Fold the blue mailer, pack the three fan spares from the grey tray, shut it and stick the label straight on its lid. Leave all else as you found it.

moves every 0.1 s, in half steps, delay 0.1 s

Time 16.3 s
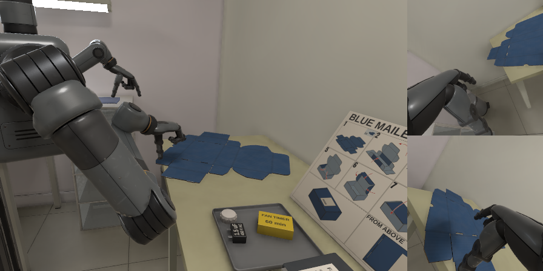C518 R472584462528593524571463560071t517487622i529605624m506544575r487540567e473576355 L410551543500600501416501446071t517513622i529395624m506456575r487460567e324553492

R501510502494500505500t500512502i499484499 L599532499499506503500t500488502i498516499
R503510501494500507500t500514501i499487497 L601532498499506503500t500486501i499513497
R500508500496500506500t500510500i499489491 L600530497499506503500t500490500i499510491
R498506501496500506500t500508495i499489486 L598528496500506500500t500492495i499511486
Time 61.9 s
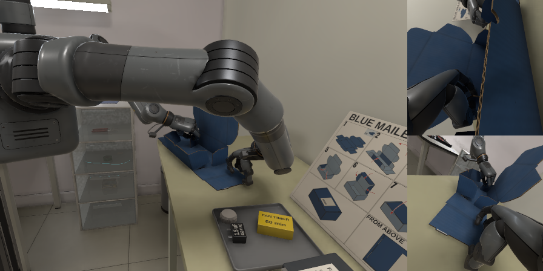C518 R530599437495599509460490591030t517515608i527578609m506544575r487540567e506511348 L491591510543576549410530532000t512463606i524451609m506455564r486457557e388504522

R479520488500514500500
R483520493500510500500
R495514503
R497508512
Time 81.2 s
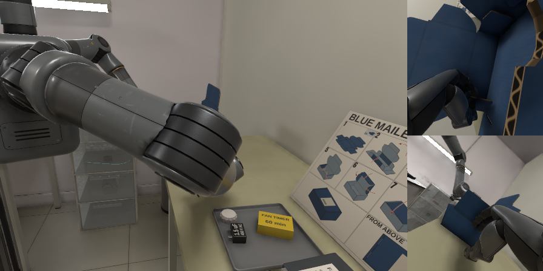C518 R496589444482573566482432571049t517514624i527580625m506578624r487540566e495528322 L491591512542576549410529532000t510464607i524453608m506455564r486457557e387504522

R453496434497520499500 L496512500
R451490444500518500500
R456490463503516501500 L497512499
R461492479503514501500
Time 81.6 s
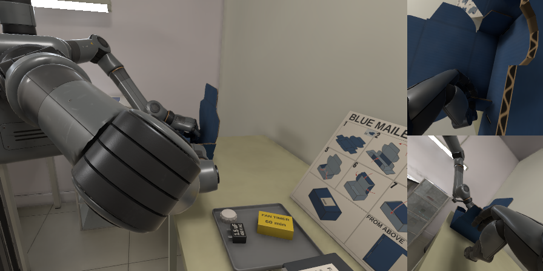C518 R487588431492574567493433574050t517514624i527580625m506579624r487540566e483527306 L491591512542576549410529532000t510464607i524453608m506455564r486457557e387504522

R476496491m500501501
R492498497500504500500
hold
hold
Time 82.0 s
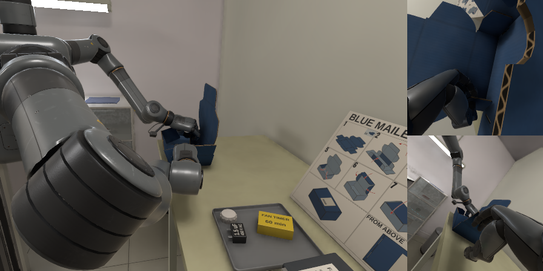C518 R483587429496573568497432573050t517514624i527580625m506580625r487540566e475531299 L491592512542576549410529532000t510464607i524453608m506455564r486457557e387504523

R500492520504498500500 L498512501
R497482539509498500500 L498514501
R495482549509498500500
R493486554509500500500
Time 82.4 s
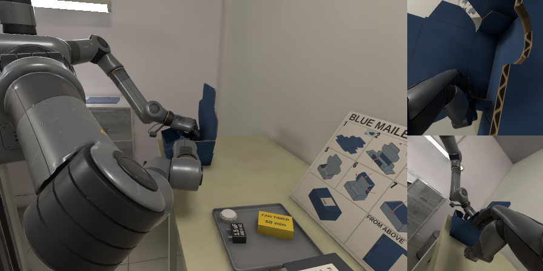C518 R482584434495570571497429570050t517514624i527580625m506580625r487540566e475535301 L491592512543576549410529532000t510464607i524452608m506455564r486457557e387504523

R492492557507500501500
R491494560507500501500
R492496563507500501500m500500499
R493500561506500499500
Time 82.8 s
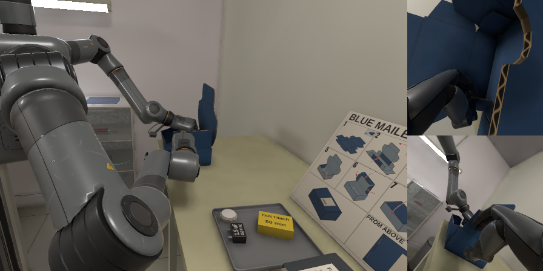C518 R479582447494566575497425566050t517514624i527580625m506580625r487540566e474551308 L491592512542576549410529532000t510464607i524452608m506455564r486457557e387504523

R496500537
R500500513i500502500
R502502504m500500501
Ri500503500
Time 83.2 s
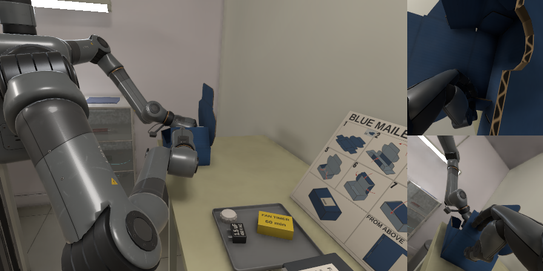C518 R478581453494564576496423564049t517514624i526578625m506580624r487540566e472560314 L491592512543576549410529532000t510464607i524453608m506455564r486457557e387504523

hold
Ri500504500
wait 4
Ri500503500
Re491508504
Ri500503500e488514508
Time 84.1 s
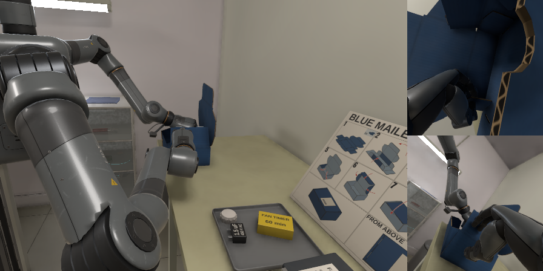C518 R478581453494564576496423564050t517514624i527580625m506580625r487540566e472560314 L491592512543576549410529532000t510464607i524452608m506455564r486457557e387504523

Re489516510
Re487518510
Re484524512
Re477530513
R499504503498508501500t500495500i501507500m500505500e463538515
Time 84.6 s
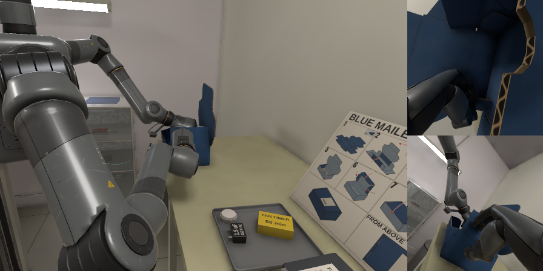C518 R478581453494564576496423564050t517514624i527581625m506580625r487540566e471561314 L491592512543576549410529532000t510464607i524452608m506455564r486457557e387504523

R492504506495522503500t500489500i501514499m500511500e442554514
R486504509490532502500i501515499e448544516
R467504515486538502500i501512499e451542519
R451510519482544504500i501507499e448548525
